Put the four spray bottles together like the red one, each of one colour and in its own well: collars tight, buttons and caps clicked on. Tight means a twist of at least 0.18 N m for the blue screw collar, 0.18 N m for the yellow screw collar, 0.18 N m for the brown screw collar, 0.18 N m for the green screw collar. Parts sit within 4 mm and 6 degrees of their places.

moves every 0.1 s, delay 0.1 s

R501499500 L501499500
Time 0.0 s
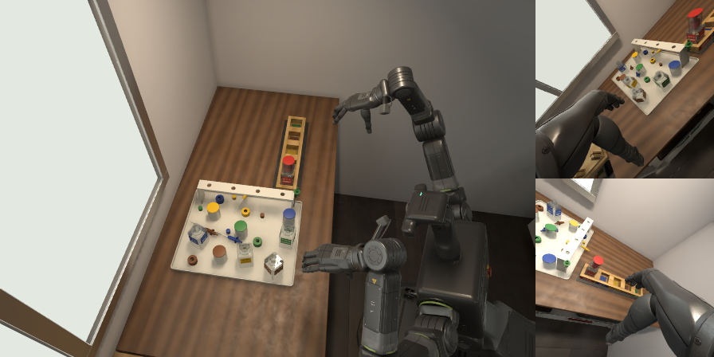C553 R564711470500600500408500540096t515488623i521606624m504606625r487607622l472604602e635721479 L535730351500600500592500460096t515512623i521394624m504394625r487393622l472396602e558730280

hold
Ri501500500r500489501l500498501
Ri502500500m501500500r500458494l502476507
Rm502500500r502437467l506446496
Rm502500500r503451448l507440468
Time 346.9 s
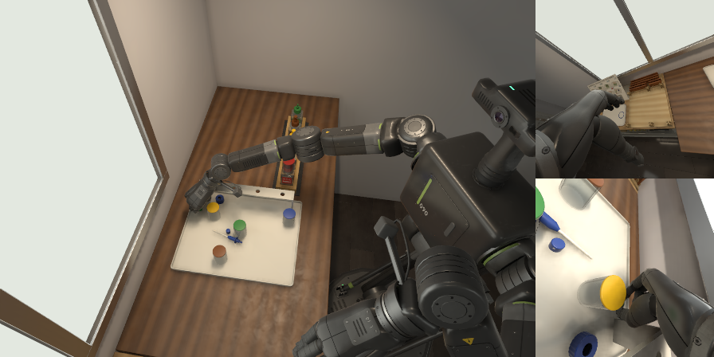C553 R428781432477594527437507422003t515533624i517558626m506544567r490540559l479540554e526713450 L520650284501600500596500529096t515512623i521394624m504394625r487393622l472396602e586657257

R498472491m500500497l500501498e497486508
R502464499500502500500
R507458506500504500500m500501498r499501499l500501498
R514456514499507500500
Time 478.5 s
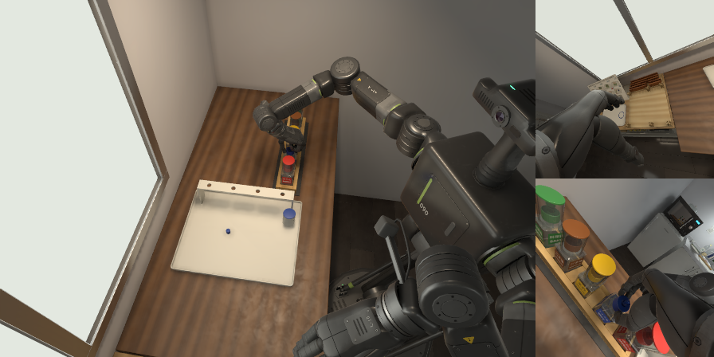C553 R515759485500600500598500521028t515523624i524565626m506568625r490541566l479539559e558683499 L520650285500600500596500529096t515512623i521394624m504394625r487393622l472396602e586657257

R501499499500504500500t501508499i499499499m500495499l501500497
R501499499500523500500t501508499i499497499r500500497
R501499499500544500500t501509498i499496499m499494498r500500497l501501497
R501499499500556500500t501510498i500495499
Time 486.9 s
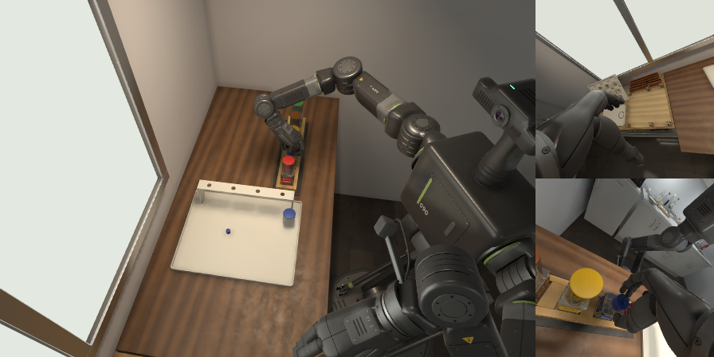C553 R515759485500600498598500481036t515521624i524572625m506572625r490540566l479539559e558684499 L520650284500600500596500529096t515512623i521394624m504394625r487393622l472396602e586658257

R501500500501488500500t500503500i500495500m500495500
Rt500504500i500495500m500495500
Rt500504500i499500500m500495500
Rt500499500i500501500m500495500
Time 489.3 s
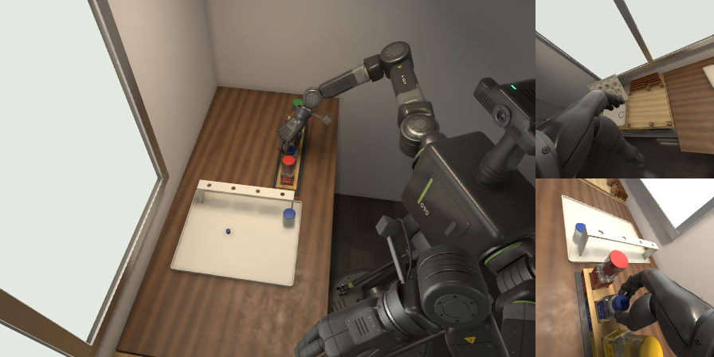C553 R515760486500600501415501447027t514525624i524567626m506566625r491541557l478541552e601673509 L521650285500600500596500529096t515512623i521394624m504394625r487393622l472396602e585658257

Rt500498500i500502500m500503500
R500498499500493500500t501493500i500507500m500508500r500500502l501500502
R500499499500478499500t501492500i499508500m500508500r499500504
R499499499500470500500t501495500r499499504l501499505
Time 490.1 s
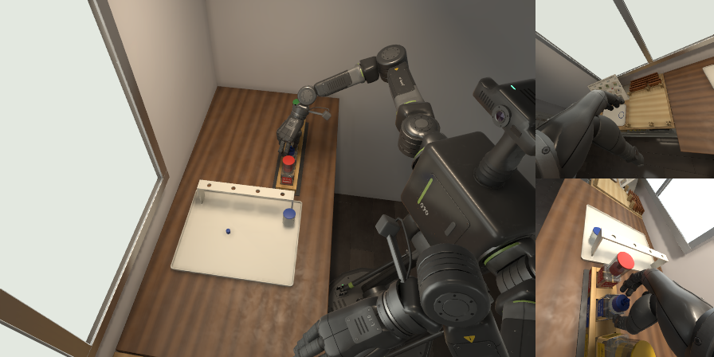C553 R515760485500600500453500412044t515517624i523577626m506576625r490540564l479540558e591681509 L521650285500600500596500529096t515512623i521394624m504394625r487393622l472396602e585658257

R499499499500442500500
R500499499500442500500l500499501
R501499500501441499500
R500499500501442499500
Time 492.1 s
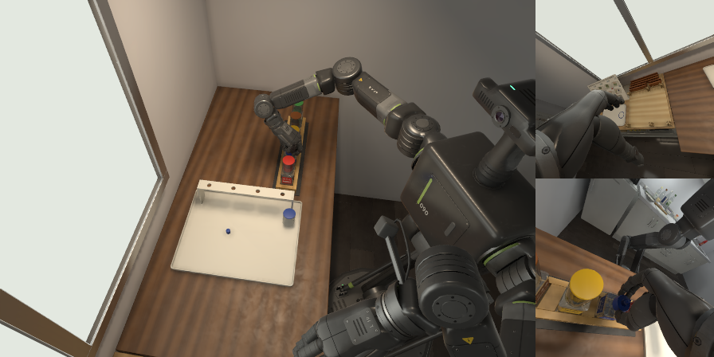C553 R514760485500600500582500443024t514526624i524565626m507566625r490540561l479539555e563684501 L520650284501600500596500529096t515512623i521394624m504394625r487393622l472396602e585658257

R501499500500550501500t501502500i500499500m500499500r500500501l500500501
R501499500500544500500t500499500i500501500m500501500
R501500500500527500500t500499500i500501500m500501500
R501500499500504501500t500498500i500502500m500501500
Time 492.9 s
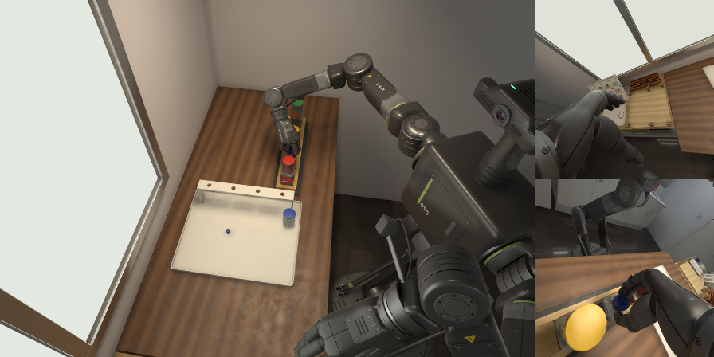C553 R514760485500600500566500425038t514519624i524572625m507573625r490540562l479539556e564684502 L520650285500600500596500529096t515512623i521394624m504394625r487393622l472396602e585658257

R501498499501440500500t501507500i500495500m499496500
R501499499501447500500i500495500m500495500e484499492 Le500500501
R501498499501467499500t500505500i500494500m500495500
Ri500494500
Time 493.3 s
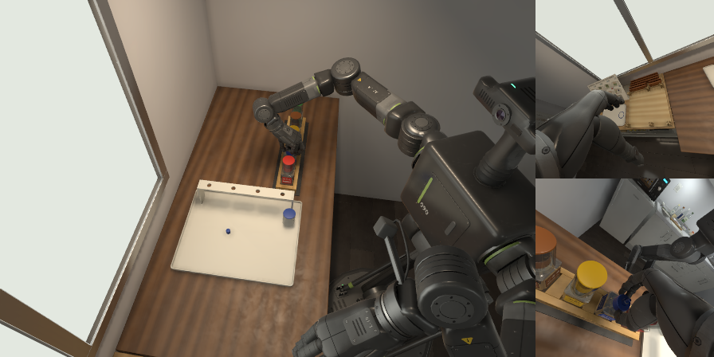C553 R514760485499600500600501492028t515525624i524568626m506569625r490540566l479539559e558684498 L520650284501600500596499529096t515512623i521394624m504394625r487393622l472396602e585658257

R501498500500498500500t500499500i500499499m500495500
Rt500506499i499497499m500499499r500500499
Rt501512497i499494498m500497498r500500497l500500498
Rt501515496i499493498m500496498
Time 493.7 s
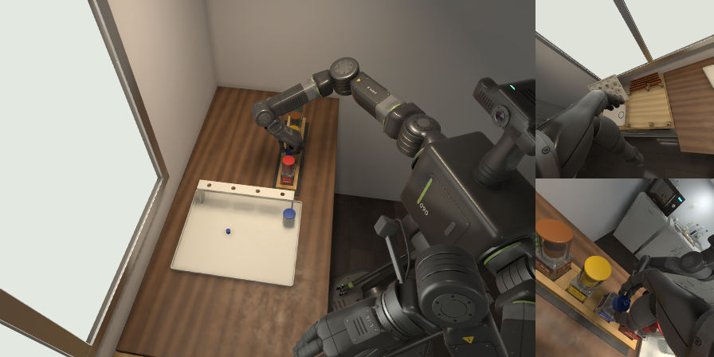C553 R514760485500600500600500496026t515525625i524566626m506566625r490541566l479539559e558684498 L520650285501600500596500529096t515512623i521394624m504394625r487393622l472396602e585658257

Rt500512497r500500497l501500497
Ri499492498m500495498r500500497
R501499499500502500500t501515496i499491498m500493498r500500497l501501498
R501499499500509500500t501519494i498489497m500491497r500500497l500500498
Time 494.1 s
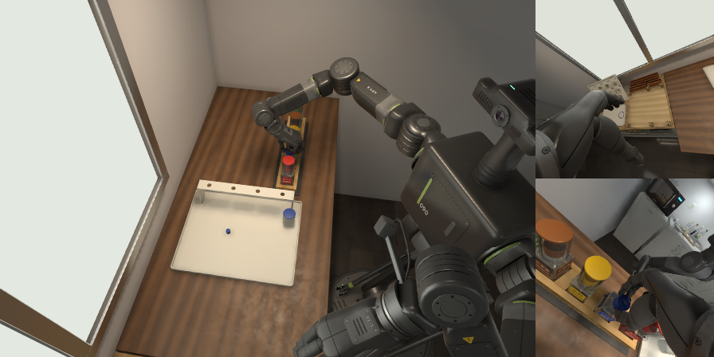C553 R514760485500600500600500496024t516526624i524566625m506566625r490540562l479539556e558684498 L520650285501600500596500529096t515512623i521394624m504394625r487393622l472396602e585658257

R501499499500517500500t501520494i498488497r500500497l500500498
R501499500500524500500t502521494l500500498
R501498500500529500500m499490496r500501497l500501498
R501498499500530500500l500501498
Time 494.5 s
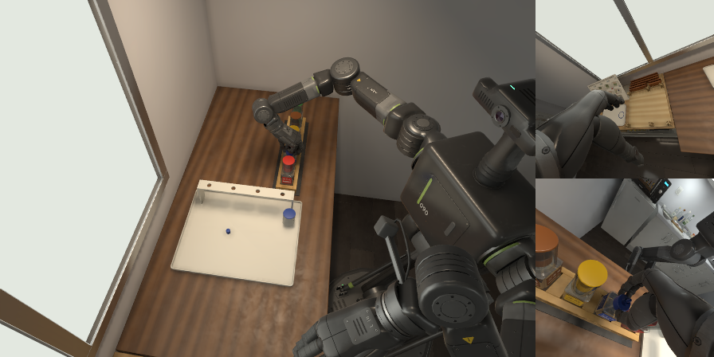C553 R514760485500600500595500470023t514527624i525565626m506566625r491540559l479540553e559684499 L520650285501600500596500529096t515512623i521394624m504394625r487393622l472396602e585658257

R501499499500531500500t504522493i498488496r499501498
R501498499500530500500m500489496r499501499l500501499
R501498499500530500500t505523493i497487496
R501498499500530501500r500502499l500501499
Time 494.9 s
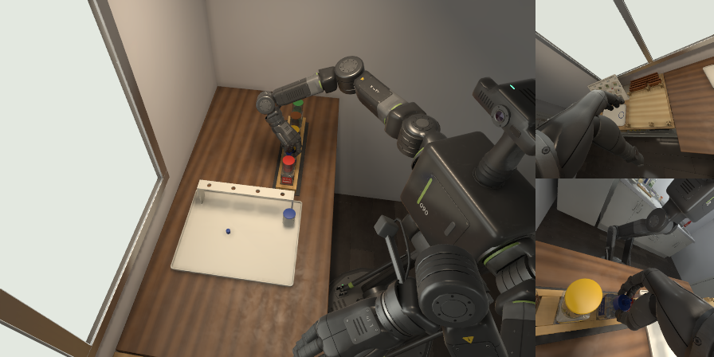C553 R514760485501600500573500432023t514527624i525565625m506566625r490542556l478541551e564684502 L520650285501600500596500529096t515512623i521394624m504394625r487393622l472396602e585658257

R501499500500528501500t505524492
R501499500500521501500t504525492
R501498499500514500500i498486496
R501498499500510500500t504525491m500489495
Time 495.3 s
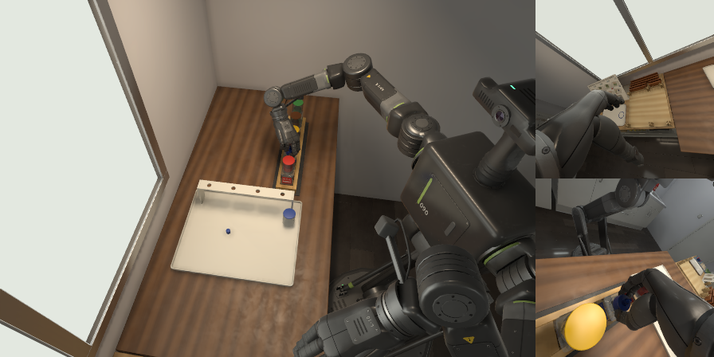C553 R515760486500600500545500411023t515527624i524565626m506565625r490543556l478542551e571683505 L520650285500600500596500529096t515512623i521394624m504394625r487393622l472396602e585658257

R500499499500510500500
R500499499500510501500
R501498499500512501500
R501498500500519500500
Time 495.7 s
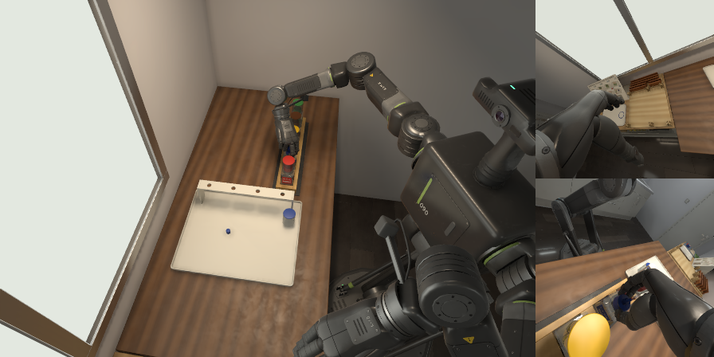C553 R514760485500600500531500405023t515527624i524565626m506566625r490543556l478542551e574683506 L520650285501600500596500529096t515512623i521394624m504394625r487393622l472396602e585658257

R500498500500527500500e522499506
R501499499500531500500
R501499499500531501500
R501498499500530501500e528499506
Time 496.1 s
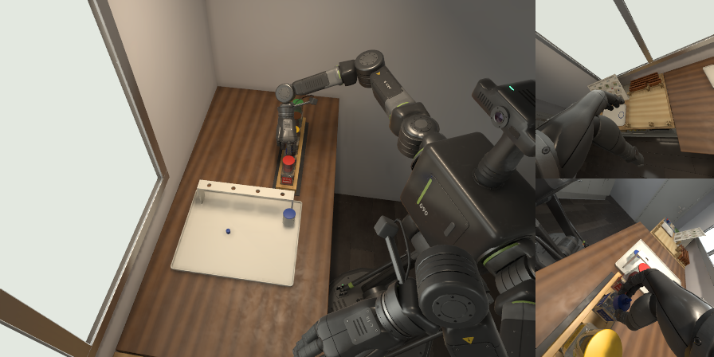C553 R515760485501600500494500400023t515527624i524565626m506566625r490543556l478542551e584682508 L520650285501600500596500529096t515512623i521394624m504394625r487393622l472396602e585658257

R500498499500530501500
R500498499499530501500
R501499499500531500500
R500499499500531500500
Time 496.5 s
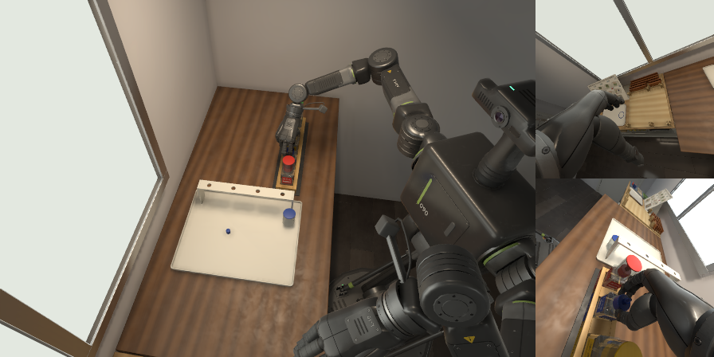C553 R515760486500600500452500412023t514528624i524565626m506566625r490543556l478542551e595680509 L520650285500600500596500529096t515512623i521394624m504394625r487393622l472396602e585658257

R500498499500527501500
R500498499500516501500t507524492i497486495m499487495
hold
Rt510525492
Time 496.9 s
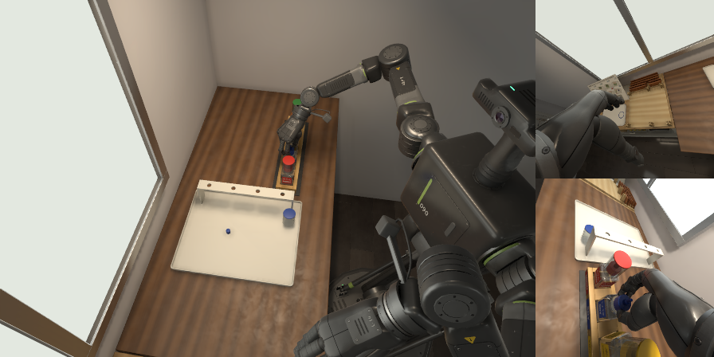C553 R515760485500600500428500430023t511528624i524564626m506566625r490543556l478542551e599678509 L521650285500600500596500529096t515512623i521394624m504394625r487393622l472396602e585658257

R500499499
hold
hold
Rt511525492
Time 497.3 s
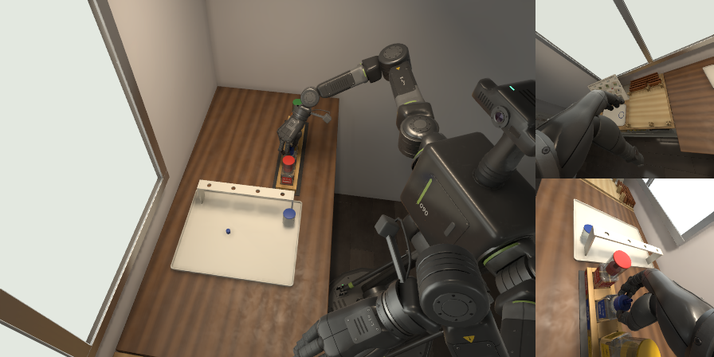C553 R515760485500600500428500430023t511527624i524564625m506566625r490543556l478542551e599678509 L520650285500600500596500529096t515512623i521394624m504394625r487393622l472396602e585658257

hold
R499499499500501500500t512528490i497485495m500486494
R499499499500504500500t512530489i497484495m500485494
R500499499500508500500i497484494m500485493
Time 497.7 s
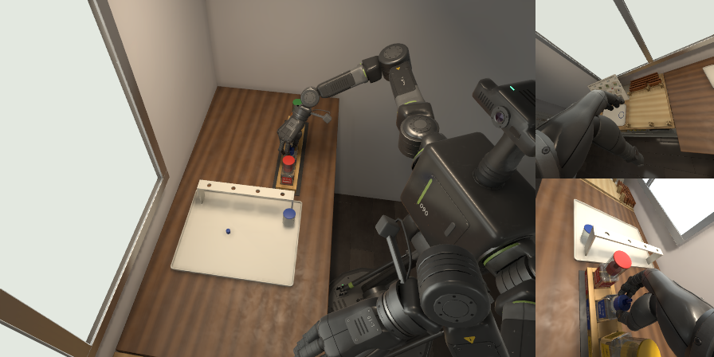C553 R515760485500600500428500431023t513527624i524564625m506566625r490543556l478542551e599678509 L520650285500600500596500529096t515512623i521394624m504394625r487393622l472396602e585658257

R500499499500510500500t511531488
R500499499500509500500
R500499499500506500500
hold
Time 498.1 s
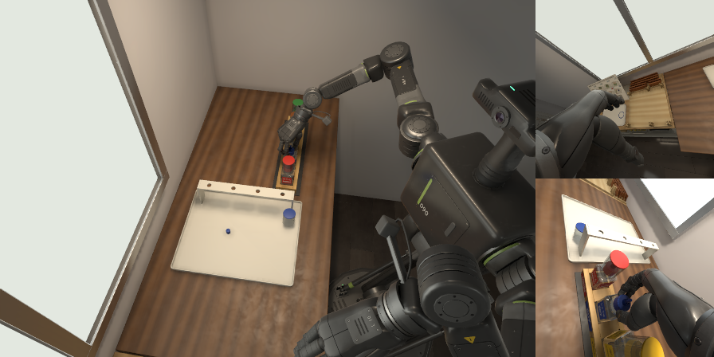C553 R515760485500600500421500439022t512527624i524564625m507566625r490543556l478542551e600676509 L520650285500600500596500529096t515512623i521394624m504394625r487393622l472396602e585658257

Rt514531488
hold
hold
hold
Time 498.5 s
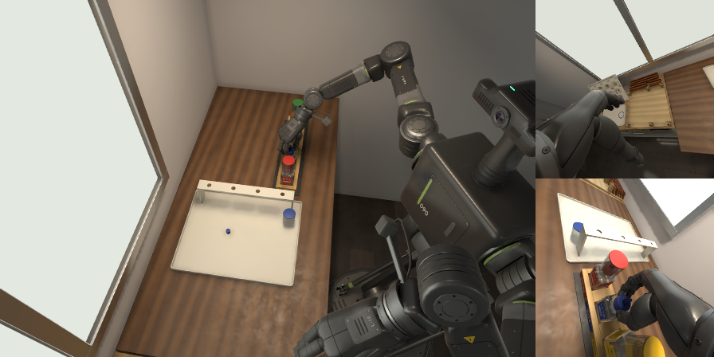C553 R515760485500600500420500440022t512527624i525564625m507566625r490543556l478542551e600676509 L520650285500600500596500529096t515512623i521394624m504394625r487393622l472396602e585658257

hold
R499499500t515531487
R498499499
hold
hold
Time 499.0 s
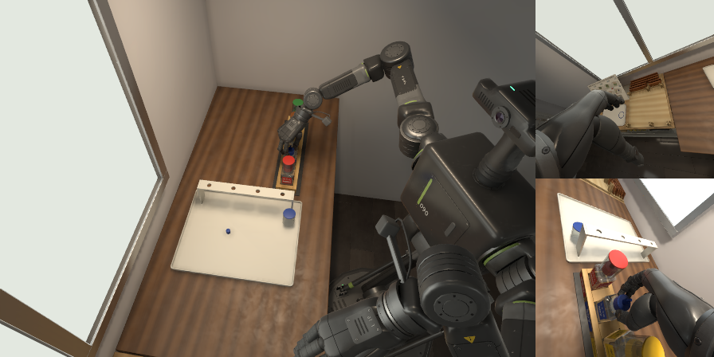C553 R515760485500600500420500440023t514527624i525564625m507566625r490543556l478542551e600676509 L521650285500600500596500529096t515512623i521394624m504394625r487393622l472396602e585658257

Rt513529489
Rt507515496i498492498m499493497
R499499499500500500500t499500500i500501500m500500501
Rt500499500m500501500
R500499499500502500500t501499500i500502500m500501500
Rt501499500i500502500m500502499
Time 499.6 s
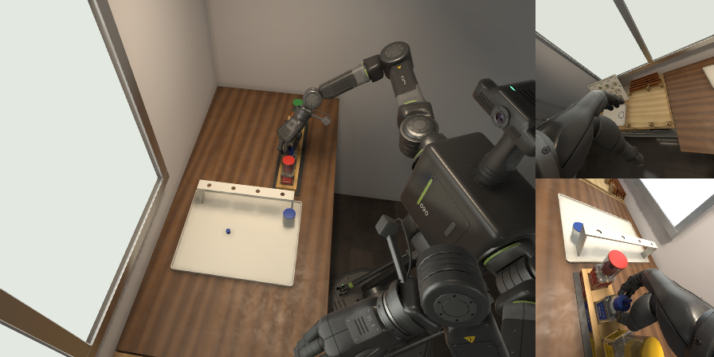C553 R514760485500600500420500439027t513525624i525566626m507567626r490543556l478542551e600676509 L520650285500600500596500529096t515512623i521394624m504394625r487393622l472396602e585658257

Rt501498500i500503500m500503500
Rt502494500i499508500m500507500r500499502l500499501
Rt501495500i499506500m500505500r500498506l501498505
Rt501498500r500498504l500499504
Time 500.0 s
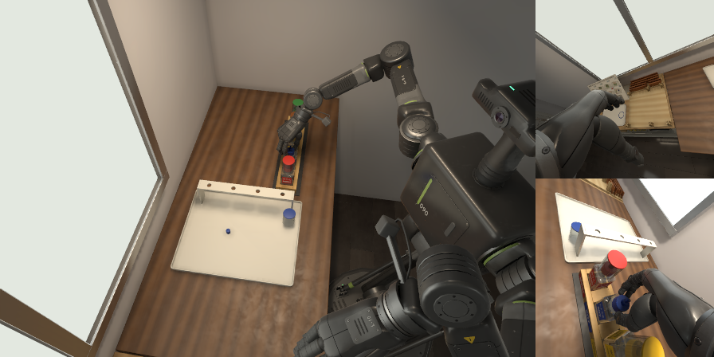C553 R514760485500600500420500441037t514521624i524572626m507573625r490542557l478541551e600676509 L520650285500600500596500529096t515512623i521394624m504394625r487393622l472396602e585658257

Rr500497504l501499506
Rm499500500r500498504
Rl501499504
Rl500500502
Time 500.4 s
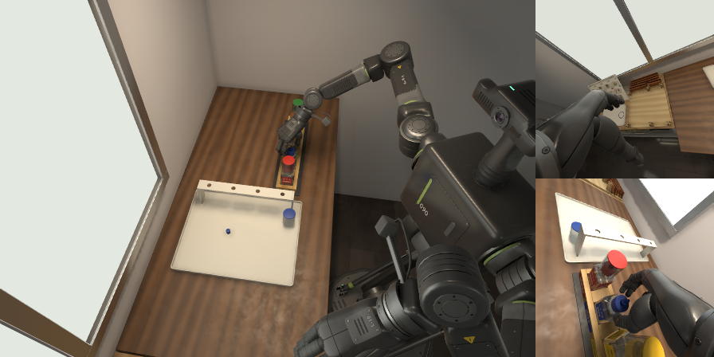C553 R514760485500600500419500441039t515520624i524574626m506574625r490539563l479539558e600676509 L520650285500600500596500529096t515512623i521394624m504394625r487393622l472396602e585658257

Rr500501502l500500501
R500498499
R500495499
R501491499
R501484499
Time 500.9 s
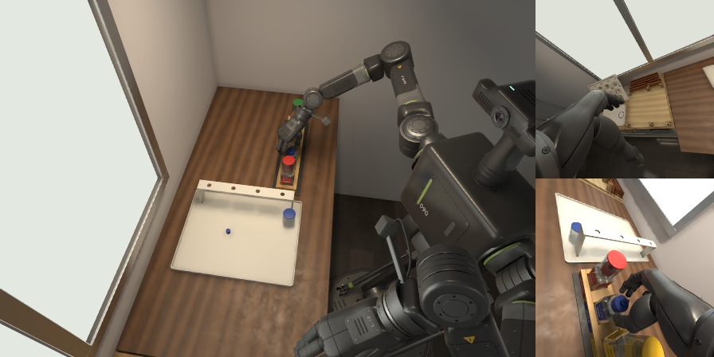C553 R514759485500600500419500441039t515520624i524574626m506574625r490540566l479539560e601675509 L520650285500600500596500529096t515512623i521394624m504394625r487393622l472396602e585658257

R501476499501500501500
R501469499
R501466499
R500472499
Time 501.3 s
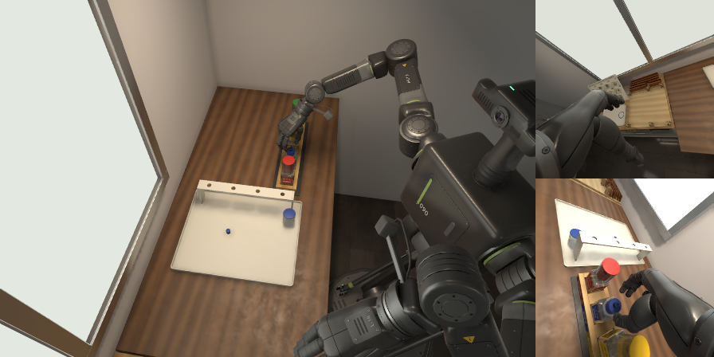C553 R515749485499600501419500441039t515520624i524574626m506574625r490540566l479539560e605673509 L520650285500600500596500529096t515512623i521394624m504394625r487393622l472396602e585658257

R500480499
R500490499
hold
hold
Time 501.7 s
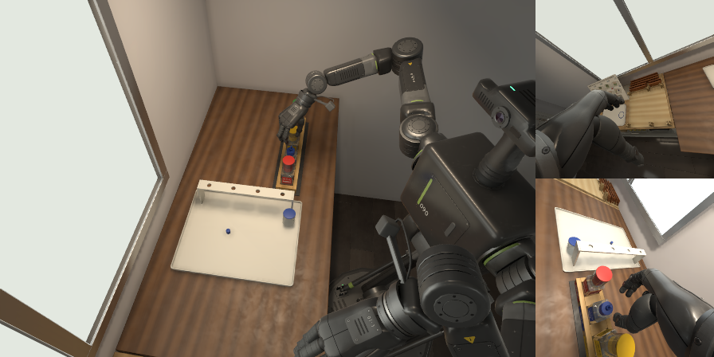C553 R515742485499600501419500441039t515520624i524574626m506574625r490540566l479539560e607672509 L520650285500600500596500529096t515512623i521394624m504394625r487393622l472396602e585658257

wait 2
Rt500499500i499502500m500499500
Rt500492502i498510502m499491496
Rt500481501i496520501m499478480
Rt501475499i494523499m500473461
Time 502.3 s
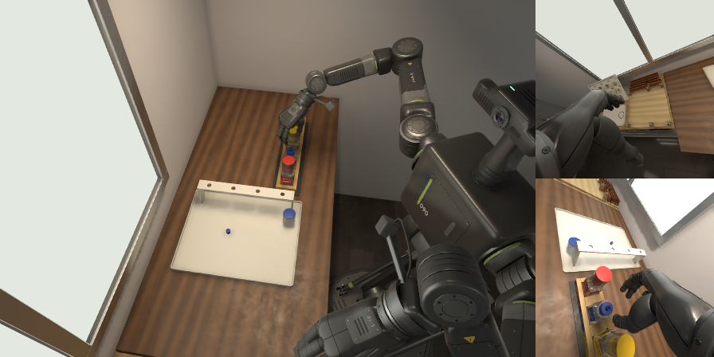C553 R515742485499600501419500441048t515511626i522585627m505562617r490540566l479539560e607672509 L520650285500600500596500529096t515512623i521394624m504394625r487393622l472396602e585658257

Rt500477497i494520496m501482457
Rm501494473
Ri498505498
Rm500500497
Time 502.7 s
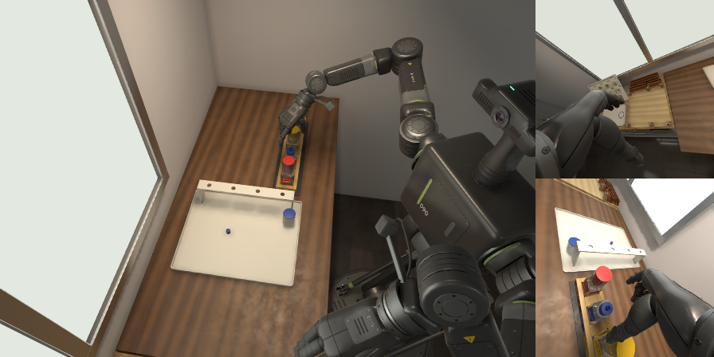C553 R515742485499600501419500441071t515488623i516605624m506544575r490540566l479539560e607672509 L520650285500600500596500529096t515512623i521394624m504394625r487393622l472396602e585658257

hold
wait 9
R497496495t500509502i499490502
R493494490500499500500t500514502i499484502
R486493480500498500500t500516501i500484501
